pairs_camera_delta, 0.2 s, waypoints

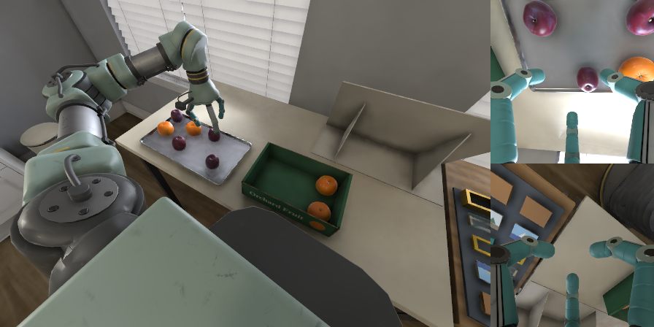R 471 221 306, 0 61 79, -90 -34 27, 48, tips 0 -32 132, 28 16 133, -27 16 133. L -117 -141 629, 9 65 75, -99 -1 13, 80, tips 0 48 146, 41 -24 146, -41 -24 146. Base. Head 36 52. Camera 526, 0 -61 -79

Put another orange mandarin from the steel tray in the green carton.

R: position x=+0 y=+0 z=+0 grip=+1 thumb thumb_x=+0 thumb_y=+0 thumb_z=+0 index index_x=+0 index_y=+0 index_z=+0 middle middle_x=+0 middle_y=+0 middle_z=+0 | L: position x=-67 y=-44 z=+37 rotation rx=+2.4 ry=-2.9 rz=+2.9 grip=+3 thumb thumb_x=+0 thumb_y=+1 thumb_z=+0 index index_x=+2 index_y=-1 index_z=+0 middle middle_x=-2 middle_y=-1 middle_z=+0 | base forward=+0 left=+0 turn_left=+0.0
